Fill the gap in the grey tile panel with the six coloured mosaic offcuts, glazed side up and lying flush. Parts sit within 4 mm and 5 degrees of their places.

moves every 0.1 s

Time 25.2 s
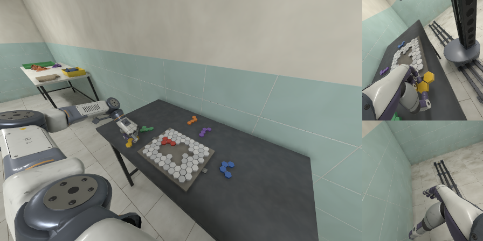C535 R645567215551564557549533419096t515488623i521606624m504606625r487607622l472604602e587531129 L425627373499600500411500547015t518475607i517434608m506455562r490458556l478458551e385556314 E537535

L560499491500481499500
L560500490500481500500
L561500490500480500500
L561500490500480499500
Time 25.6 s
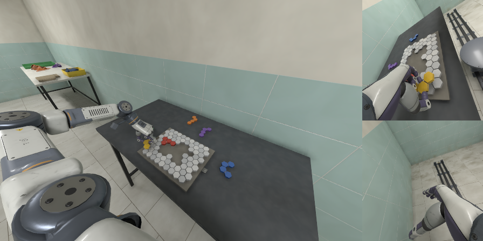C535 R645567215551564557549533419096t515488623i521606624m504606625r487607622l472604602e587531129 L448626370499600500403499522015t518475607i517434608m506455562r490458556l478458551e384556313 E537535

L561500491500480499500
L561500491500481499500
L561500491501481499500
L559500491501481499500
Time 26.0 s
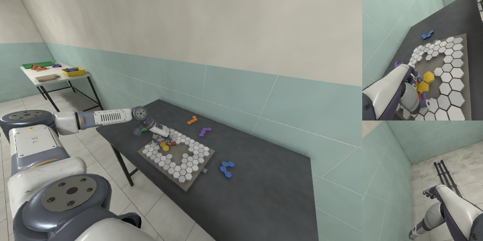C535 R645567215551564557549533419096t515488623i521606624m504606625r487607622l472604602e587531129 L475626366500600500400500493015t518475607i517434608m506455562r490458556l478458551e387558317 E537535

L558500491500481500500
L554502491500483500500
L548503493500484499500
L538506494500487499500
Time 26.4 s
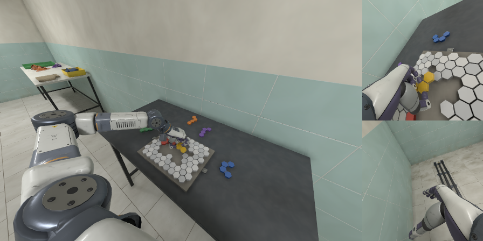C535 R645567215551564557549533419096t515488623i521606624m504606625r487607622l472604602e587531129 L493627363500600500404500473015t518475607i517434608m506455562r490458556l478458551e395564326 E537535

L529507495500490499500
L521508496500493500500e514505512
L512508498500495500500
L506506500
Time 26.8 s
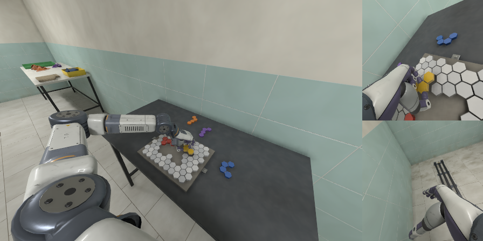C535 R645567215551564557549533419096t515488623i521606624m504606625r487607622l472604602e587531129 L502630361500600500407500463015t518475607i517434608m506455562r490458556l478458551e401566331 E537535

hold
hold
L500500500
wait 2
L500501500500501500500
L499502500
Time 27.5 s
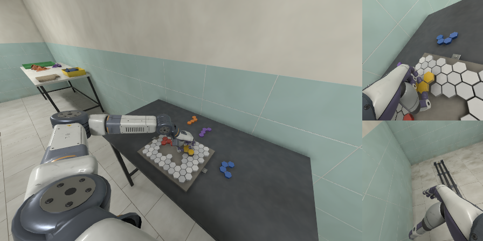C535 R645567215551564557549533419096t515488623i521606624m504606625r487607622l472604602e587531129 L503631361501600500407500463015t518475607i517434608m506455562r490458556l478458551e402567332 E537535

L499504500500501500500
L500505500t498490495i502512495r500499500
L500505500
L500505500
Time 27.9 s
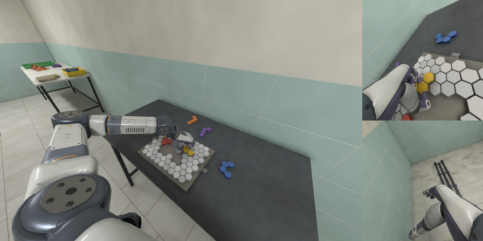C535 R645567215551564557549533419096t515488623i521606624m504606625r487607622l472604602e587531129 L503633361500600500407500464015t516474607i517434608m506455562r490457556l478458551e402567332 E537535

L500504500
hold
hold
L500501500t501493497i502509496
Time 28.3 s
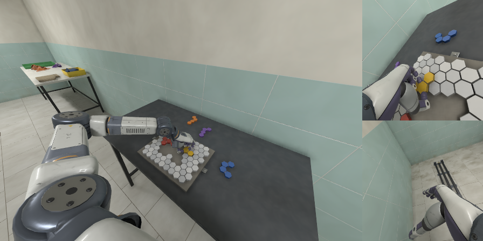C535 R645567215551564557549533419096t515488623i521606624m504606625r487607622l472604602e587531129 L503634361501600500407501464015t516474607i517434608m506455562r490457556l478458551e402568332 E537535

Lt500498499i500503499
Lt500501500i500499500
Lt499504500i499497500
Lt499504501i499496500
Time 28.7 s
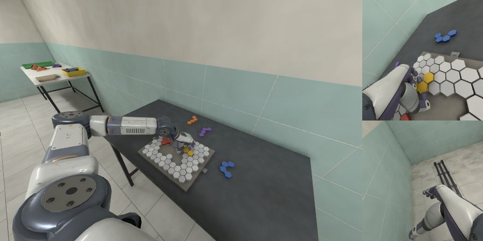C535 R645567215551564557549533419096t515488623i521606624m504606625r487607622l472604602e587531129 L503634361501600500407501464017t516476607i517433608m506455562r490457556l478458551e402568332 E537535

Lt499503500
L500499500t500504499i499492500m500501502r500501501l500501501
L501495500m500501506r500500503
L504490499500501500500i499493500m500500507r500502506l501502505
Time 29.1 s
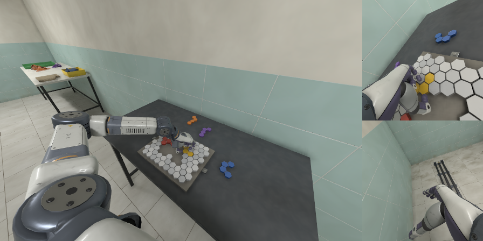C535 R645567215551564557549533419096t515488623i521606624m504606625r487607622l472604602e587531129 L503634361501600500407500464024t515480607i516427608m506456563r490457557l478458551e402567332 E537535

L512486494500503500500t501500500i500499500m500500506r500501503l501501503
L523484487500506500500i500501500m500500506r500503504l501501506
L535486480500509500500i500502500r500502504
L544490476500511500500l500501504
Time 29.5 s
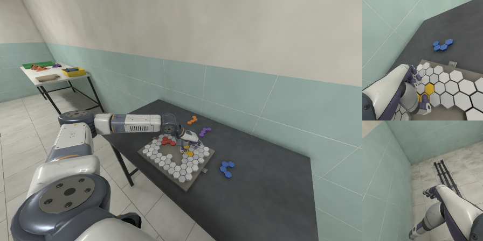C535 R645567215551564557549533419096t515488623i521606624m504606625r487607622l472604602e587531129 L511628357501600500404501470025t516481606i516425608m506456573r490460563l479460558e407568335 E537535

L550495473500512500500m500500501
L551499472500512501500r500499501e546509522
L551501472500512500500m500500501r500499501
L548502473500512500500r500499501
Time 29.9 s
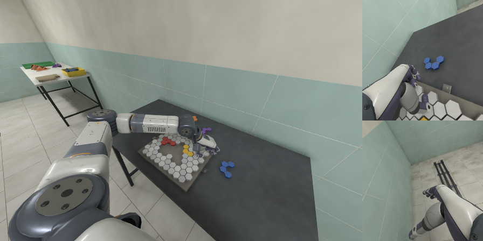C535 R645567215551564557549533419096t515488623i521606624m504606625r487607622l472604602e587531129 L530626346500600500401500486025t517481606i516425608m506456574r490460565l478461559e424572343 E537535

L542506476500510500500l501500500
L535508481500509500500
L527512485500507500500
L519513489500505499500
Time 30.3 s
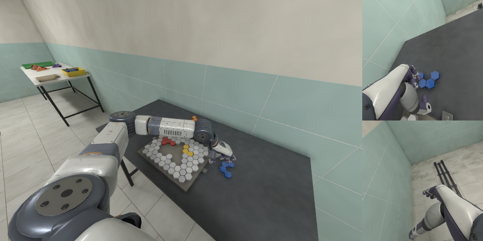C535 R645567215551564557549533419096t515488623i521606624m504606625r487607622l472604602e587531129 L544629339500600500400500498025t517481606i516425608m506456574r490460566l479461559e439577347 E537535

L511512493
L505510497
L501506500500500500500
hold
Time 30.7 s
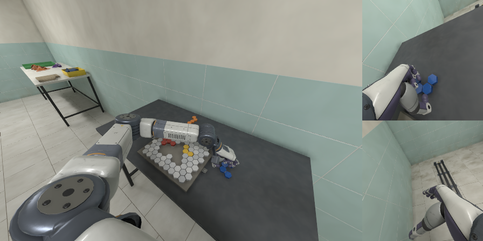C535 R645567215551564557549533419096t515488623i521606624m504606625r487607622l472604602e587531129 L548634336500600500400500501025t517481606i516425608m506456574r490460566l479461559e442579347 E537535

hold
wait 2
L501503499
L501506499
L501511499
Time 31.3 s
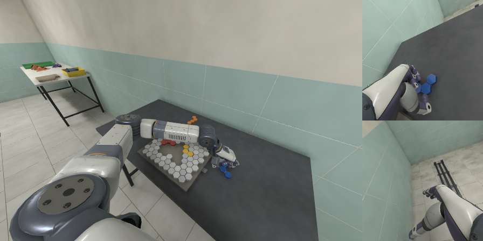C535 R645567215551564557549533419096t515488623i521606624m504606625r487607622l472604602e587531129 L548635336500600500400500501025t517481606i516425608m506456574r490460566l479461559e442580347 E537535

L500512500
L500511500
L500507500
L500504500
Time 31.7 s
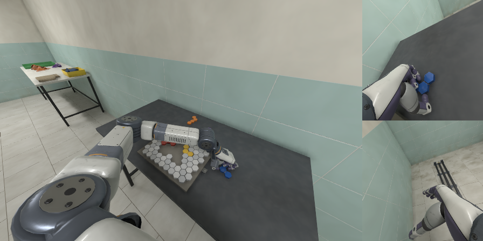C535 R645567215551564557549533419096t515488623i521606624m504606625r487607622l472604602e587531129 L548639336500600500400500501025t517481606i516425608m506456574r490460566l479461559e443582346 E537535

hold
hold
Lt501496500i501505500
hold
Lt500496500i501505500
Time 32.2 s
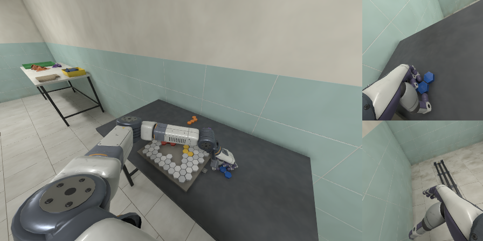C535 R645567215551564557549533419096t515488623i521606624m504606625r487607622l472604602e587531129 L548639336500600500400500501020t517478606i517429608m506456574r490460566l479461559e443582346 E537535

Li501505500
Lt500498500i500505500
Lt500498500i500505500
Li500501500
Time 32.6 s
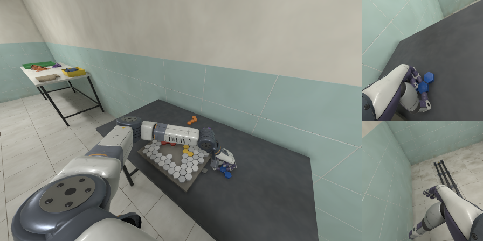C535 R645567215551564557549533419096t515488623i521606624m504606625r487607622l472604602e587531129 L548639336500600500400500501016t517476607i517434608m506456574r490460566l479461559e442582346 E537535

Lt500498499i501503498m500500499
L500500500t500495498i501506497m500500497r500500497l500500498
Lt501492497i502509496
Lm500500497r500500497l501500497
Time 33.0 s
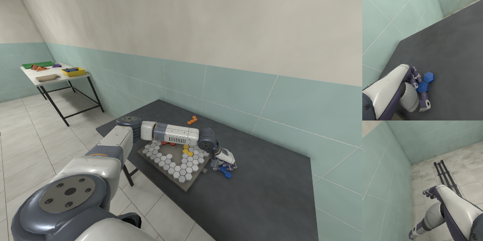C535 R645567215551564557549533419096t515488623i521606624m504606625r487607622l472604602e587531129 L548639336500600500400500501014t517474606i518434608m506456572r490460563l479461558e442582346 E537535

Lt501491497i502511496m500500497r500500497
Lm500500497l501499497
Lm500500497r500500497
hold
Lt500491496m500500497r500499497l500500498
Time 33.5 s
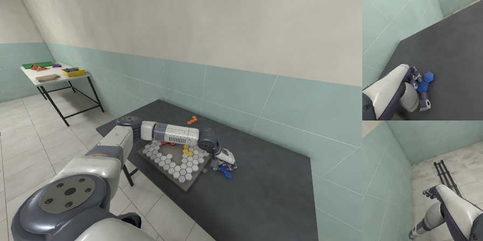C535 R645567215551564557549533419096t515488623i521606624m504606625r487607622l472604602e587531129 L548639336500600500400500501014t518474607i518434608m506456568r490460560l479460554e443582346 E537535

L500498500
L500493500m500500497r500499498l500500498
L498485501
L494477502m500499498r500499498l500499499
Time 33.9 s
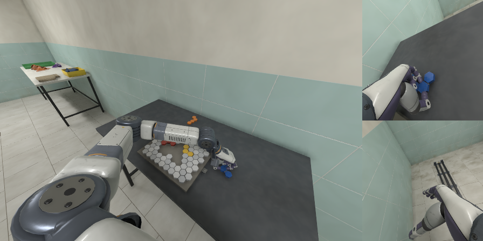C535 R645567215551564557549533419096t515488623i521606624m504606625r487607622l472604602e587531129 L548636336500600500400500501014t517474607i518434609m506456564r490459557l479460552e442581346 E537535

L484473505501498500500e483484501
L470474510500496500500e469481498
L456481515500493500500m500500499r499499499l500499499
L446489518500492500500
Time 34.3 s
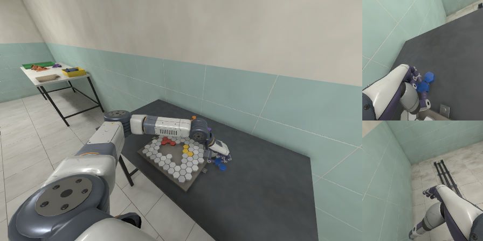C535 R645567215551564557549533419096t515488623i521606624m504606625r487607622l472604602e587531129 L537627340500600500400500496015t517474607i518434609m506455563r490458556l478459551e431574345 E537535

L443496518500492500500
L442499519500492500500
L442500519500492500500
L443499519500492501500
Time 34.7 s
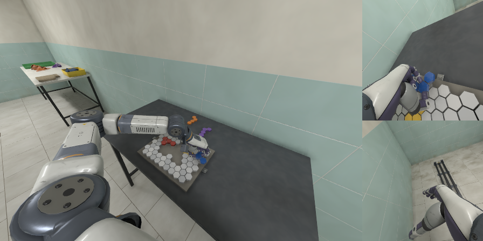C535 R645567215551564558549533419096t515488623i521606624m504606625r487607622l472604602e587531129 L515626347501600501401501485015t517474607i518434609m506455562r490457556l478458551e409569336 E537535

L442500519499492501500
L442500518499491500500
L442501519500491500500
L444500518500492500500
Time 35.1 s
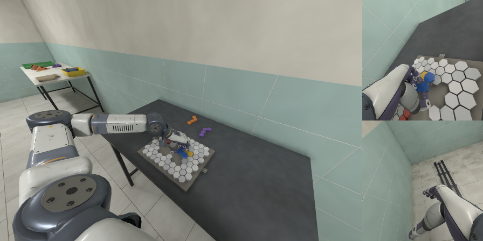C535 R645567215551564558549533419096t515488623i521606624m504606625r487607622l472604602e587531129 L492626354500600500404500474015t517474607i518434609m506455562r490457556l478458551e392562323 E537535

L449501517500493501500
L455503515500494501500
L463506512500495500500
L470508510500495500500
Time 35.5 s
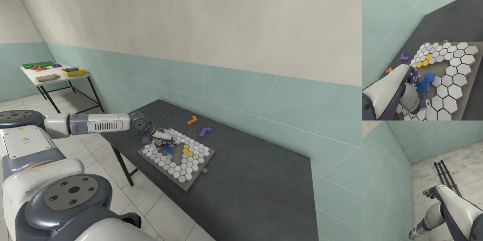C535 R645567215551564557549533419096t515488623i521606624m504606625r487607622l472604602e587531129 L474627360500600500406500465015t517474607i518434609m506455562r490457556l478458551e384555313 E537535

L479508507
L488508504
L495507502500499500500
hold
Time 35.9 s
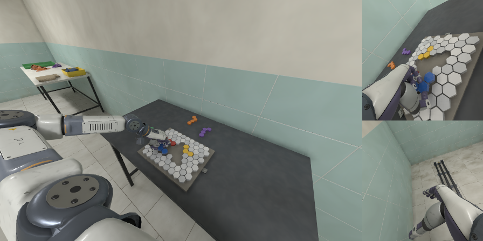C535 R645567215551564557549533419096t515488623i521606624m504606625r487607622l472604602e587531129 L468630362500600500407500462015t517474607i518434609m506455562r490457556l478458551e382554310 E537535

hold
L500499500
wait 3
L500501500
L501503500
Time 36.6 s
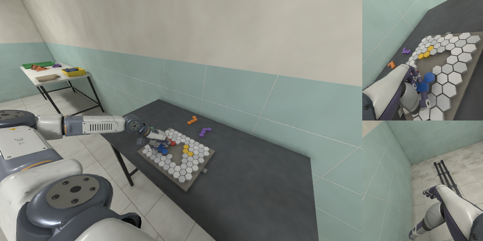C535 R645567215551564557549533419096t515488623i521606624m504606625r487607622l472604602e587531129 L468630362500600500408500462015t517474607i518434609m506455562r490457556l478458551e382554310 E537535

L501505499
L500505499
L500506500
L500505500
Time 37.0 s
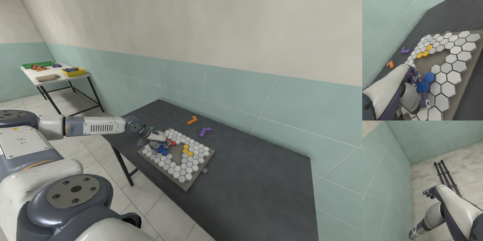C535 R645567215551564557549533419096t515488623i521606624m504606625r487607622l472604602e587531129 L468632362500600500408500462015t517474607i518434609m506455562r490457556l478458551e383554311 E537535

L500504500
L500503500
hold
hold
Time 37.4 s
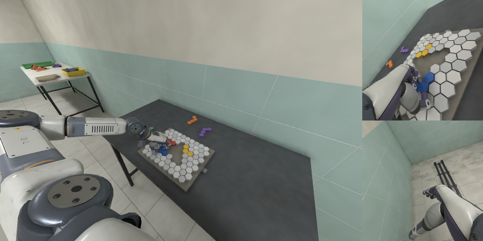C535 R645567215551564557549533419096t515488623i521606624m504606625r487607622l472604602e587531129 L468634362500600500407500462015t517474607i518434609m506455562r490457556l478458551e383554311 E537535

hold
Lt500493497i500509496
Lt500498499i500503499
Lt500501500i500499500
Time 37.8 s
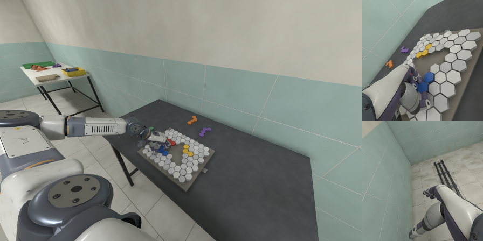C535 R645567215551564557549533419096t515488623i521606624m504606625r487607622l472604602e587531129 L468634362500600500408500462015t517474607i517434609m506455562r490457556l478458551e383554311 E537535

Lt500504501i501497500
Lt499505501i500496500
Lt500502500i500496500m500501503r500501502l500501501
Lt500500499
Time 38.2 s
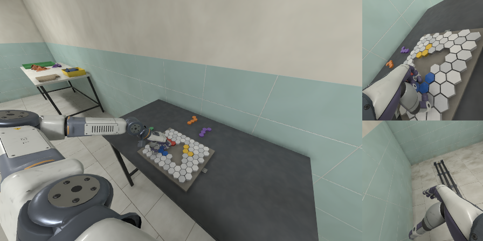C535 R645567215551564557549533419096t515488623i521606624m504606625r487607622l472604602e587531129 L468634362500600500408500462020t517478607i518430609m506456564r490458557l478459551e383554311 E537535

Ll500500501
Lt499503499i499496499m500500504r500501504l500500503
L500495501m500500506r500501504l501501503
L502489503500498500500m500500506l501502505
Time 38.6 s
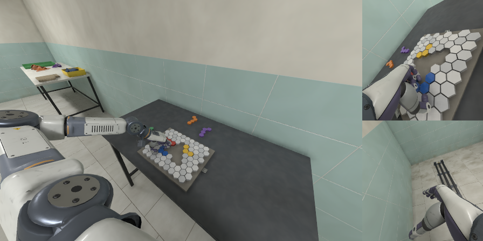C535 R645567215551564557549533419096t515488623i521606624m504606625r487607622l472604602e587531129 L468633362500600500408500462024t516480606i517426608m506456570r490459561l478460554e383554311 E537535

L507484511500494500500m500500505r500500502l501501504
L513483520500490500500r500500502l500500503
L519487529500485500500m500500502r500500502
L524492535500482500500r500500502l500500502
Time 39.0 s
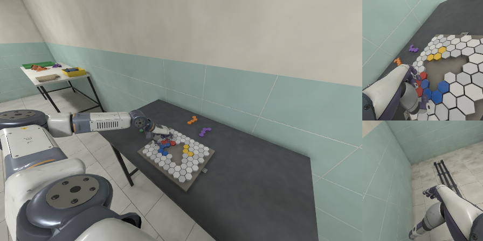C535 R645567215551564557549533419096t515488623i521606624m504606625r487607622l472604602e587531129 L473627371500600500415500448025t516480606i517425608m506456574r490459563l478460558e385556315 E537535

L526496538500480500500r500500502
L526498540500479500500r500500502l501500501
L526500539500479500500r500500502e529516530
L526500540501479500500e533513530
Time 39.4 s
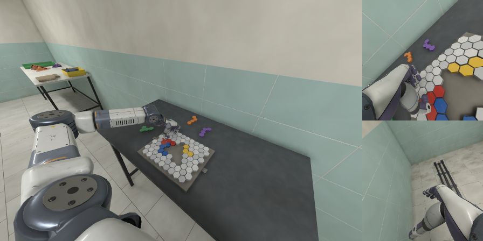C535 R645567215551564557549533419096t515488623i521606624m504606625r487607622l472604602e587531129 L482626384500600499430499429025t516480606i517425608m506456574r490459565l479460559e395563326 E537535

L527499540501479500500
L526500540501479500500
L526501538500479500500
L526500539500479500500
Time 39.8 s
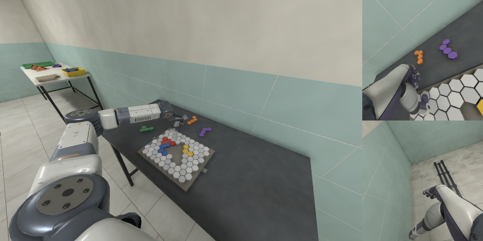C535 R645567215551564557549533419096t515488623i521606624m504606625r487607622l472604602e587531129 L494626402500600499456500410025t516480606i517425608m506456574r490459566l479460559e409568337 E537535

L527500539501479500500
L526500539501479501500e549508521
L526500540501479501500e552505519
L526500540500479500500e556503517
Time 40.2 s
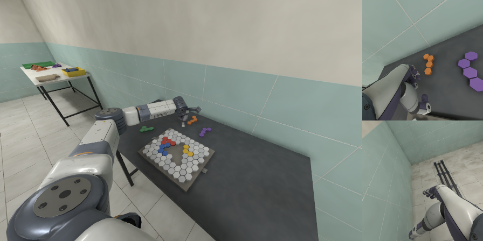C535 R645567215551564557549533419096t515488623i521606624m504606625r487607622l472604602e587531129 L504626417500600500483500402025t516480606i517425608m506456574r490459566l479460559e428572345 E537535

L525502538500480500500
L524502537501480500500
L522504533501482500500
L519508528501485500500
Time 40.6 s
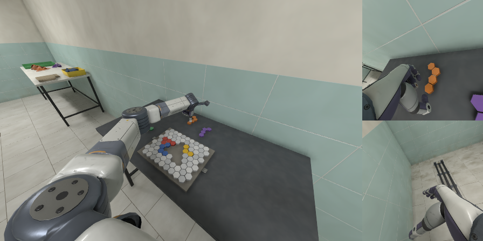C535 R645567215551564557549533419096t515488623i521606624m504606625r487607622l472604602e587531129 L513627431501600500508500400025t516480606i517425608m506456574r490459566l479460559e451573349 E537535

L515512522500488500500
L511514517501491501500
L506513511501495501500
L503511506
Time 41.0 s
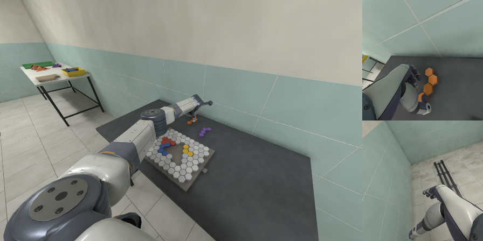C535 R645567215551564557549533419096t515488623i521606624m504606625r487607622l472604602e587531129 L517632437500600500519500402025t516480606i517425608m506456574r490459566l479460559e469574347 E537535

L500507502500499500500
hold
L500500500
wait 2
L500503500
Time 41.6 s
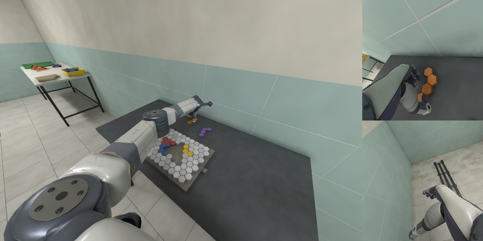C535 R645567215551564557549533419096t515488623i521606624m504606625r487607622l472604602e587531129 L517633437500600500519500402025t516480606i517425608m506456574r490459566l479460559e471575347 E537535

L500507500
L500512500
L501513500
L501512500
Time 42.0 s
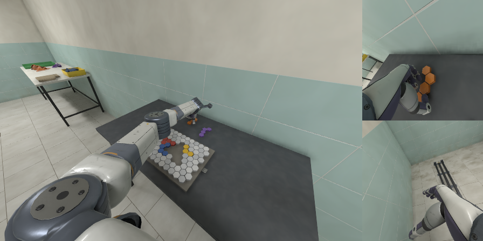C535 R645567215551564557549533419096t515488623i521606624m504606625r487607622l472604602e587531129 L517637437500600500520500402025t516480606i517425608m506456574r490459566l479460559e473576346 E537535

L501509500
hold
hold
hold
Lt501496500i500505500
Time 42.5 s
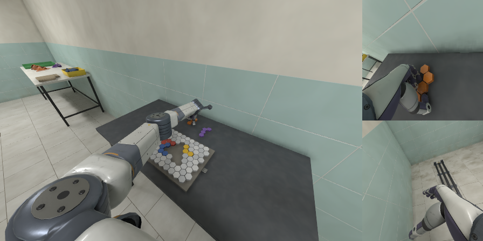C535 R645567215551564557549533419096t515488623i521606624m504606625r487607622l472604602e587531129 L517639437500600500519500402024t516480606i517426608m506456574r490459566l479460559e474577346 E537535

hold
Li500505500
Li500505500
Lt500498500i501505500
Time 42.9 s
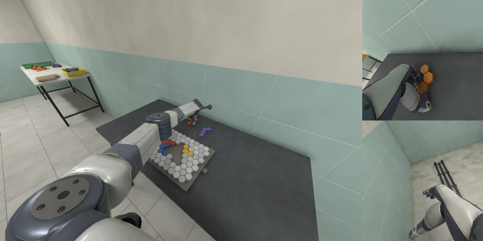C535 R645567215551564557549533419096t515488623i521606624m504606625r487607622l472604602e587531129 L517639437500600500519500402017t517476606i517432608m506456574r490459566l479460559e474577346 E537535

Lt500497500i501505500
Lt500498500i500500499
Lt500498499i500503498r500500499
Lt500494498i501507497m500500497r500500497l500500498
Lt501491497i502511496
Li502510496m500500497r500500497l501500497
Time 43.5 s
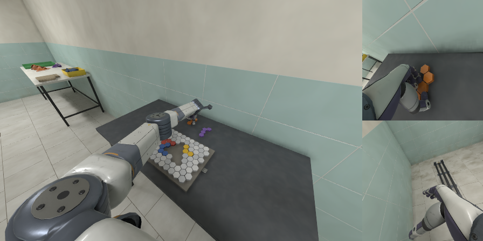C535 R645567215551564557549533419096t515488623i521606624m504606625r487607622l472604602e587531129 L517639437500600500519500402014t517475606i517434608m506456572r490459564l479460558e474577346 E537535

Lt501490496i502512495m500500497r500500497
Lm500500497l501499498
Lm500500497r500500497l500500498
hold
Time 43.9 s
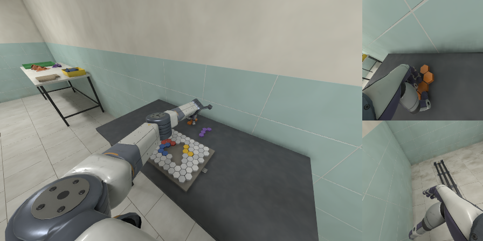C535 R645567215551564557549533419096t515488623i521606624m504606625r487607622l472604602e587531129 L517639437500600500519500402014t518474607i517434608m506456568r490460561l479460555e474577346 E537535

L500500500m500500497r500499497l500500498
L500496500
L499491499500499500500m500500497r500499498l500499498
L499482497
